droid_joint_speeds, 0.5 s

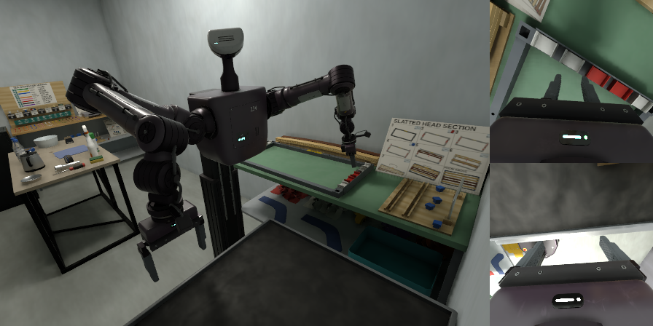R joints -3 123 -7 107 -69 29 111, 387 -476 1041, 0 0 -100, 0 -100 0, 110. L joints 111 13 120 109 51 -6 -5, 326 559 876, 20 13 -97, 43 -90 -4, 39. Torso joints 734. Base. Camera 809 -625 1441, -69 60 -40, 69 72 -9

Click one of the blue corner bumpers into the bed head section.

[0.00, 0.00, 0.00, 0.00, 0.00, -0.01, 0.00, 0.00, -0.03, -0.22, 0.35, -0.58, -0.38, 0.28, 0.87, 0.64, 0.002, 0.000, 0.000, 0.000]
